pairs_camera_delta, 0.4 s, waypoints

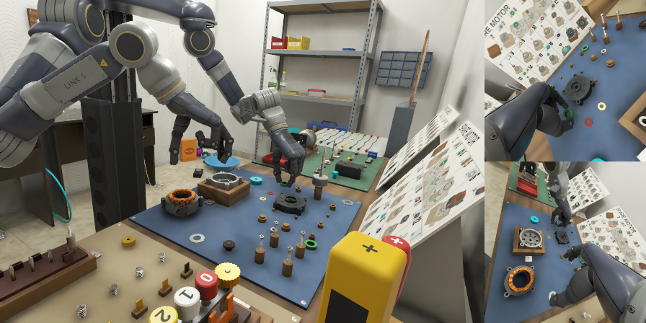R -90 -9 574, -7 95 32, 92 -6 38, 86, tips 15 -4 124, 24 97 126, 6 98 126, -10 40 66, -22 39 60. L 119 54 779, -6 95 32, -66 -28 70, 11, tips 15 -29 124, 15 -65 126, 7 -43 71, -10 -40 63, -21 -40 57. Base. Camera 332, 6 -95 -32

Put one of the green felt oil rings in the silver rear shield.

R: position x=+0 y=+0 z=+0 grip=-1 index index_x=+0 index_y=+0 index_z=+0 middle middle_x=+0 middle_y=+0 middle_z=+0 ring ring_x=+0 ring_y=+0 ring_z=+0 little little_x=+1 little_y=+0 little_z=-1 | L: position x=-121 y=-37 z=-31 rotation rx=-1.7 ry=+25.8 rz=+8.9 grip=-4 thumb thumb_x=+0 thumb_y=-2 thumb_z=-1 index index_x=+0 index_y=+3 index_z=-1 middle middle_x=+0 middle_y=+0 middle_z=+0 ring ring_x=+0 ring_y=+0 ring_z=+0 little little_x=+0 little_y=+0 little_z=+0 | base forward=+0 left=+0 turn_left=+0.0
